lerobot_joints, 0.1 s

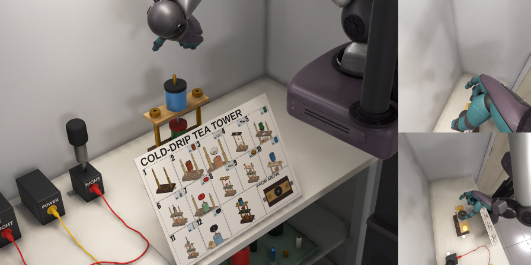R joints 3 56 60 107 89 -99 22, 511 149 444, 65 -6 -76, -10 -100 0, 55, tips 15 -1 125, 15 94 125, 6 44 74, -10 40 66, -21 39 59. Torso joints 937. Base. Camera -546 1045 1170, 60 -55 -59, -70 -71 -5
{"j1.pos": 2.6, "j2.pos": 55.6, "j3.pos": 59.5, "j4.pos": 106.7, "j5.pos": 89.1, "j6.pos": -99.2, "j7.pos": 21.9, "grip.pos": 57, "thumb_x.pos": 14.9, "thumb_y.pos": -0.7, "thumb_z.pos": 124.6, "index_x.pos": 15.3, "index_y.pos": 94.4, "index_z.pos": 125.4, "middle_x.pos": 6.2, "middle_y.pos": 43.8, "middle_z.pos": 73.8, "ring_x.pos": -9.6, "ring_y.pos": 40.2, "ring_z.pos": 65.9, "little_x.pos": -21.4, "little_y.pos": 39.3, "little_z.pos": 59.5, "t1.pos": 936.5, "forward.pos": 0.0, "left.pos": 0.0, "turn_left.pos": 0.0}

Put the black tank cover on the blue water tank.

{"done": true}
